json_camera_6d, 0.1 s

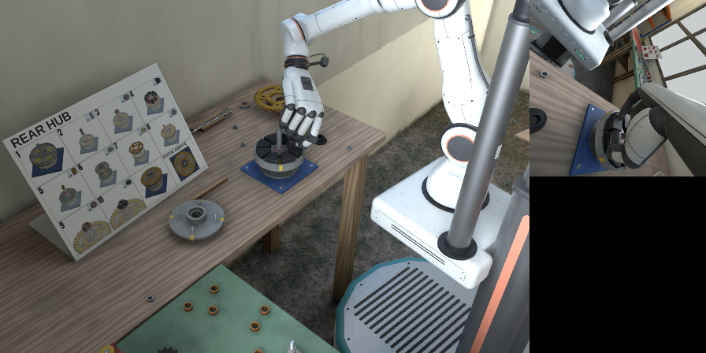R 72 -92 1485, -35 84 42, 44 54 -72, 14, tips 24 42 154, 25 91 156, 9 64 89, -14 61 79, -32 59 72. Base. Camera 957, -1 -77 -64
{"arm": {"position": [0.072, -0.092, 1.485], "rotation": [0.830, 0.066, 0.553, 0.435, 0.543, -0.718], "gripper": 0.014, "thumb": [0.024, 0.042, 0.154], "index": [0.025, 0.091, 0.156], "middle": [0.009, 0.064, 0.089], "ring": [-0.014, 0.061, 0.079], "little": [-0.032, 0.059, 0.072]}, "base": [0.000, 0.000, 0.000]}

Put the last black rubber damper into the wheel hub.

{"arm": {"position": [0.071, -0.094, 1.483], "rotation": [0.808, -0.052, 0.587, 0.525, 0.517, -0.676], "gripper": 0.017, "thumb": [0.025, 0.039, 0.155], "index": [0.025, 0.091, 0.156], "middle": [0.009, 0.063, 0.090], "ring": [-0.015, 0.061, 0.079], "little": [-0.031, 0.059, 0.072]}, "base": [0.000, 0.000, 0.000]}
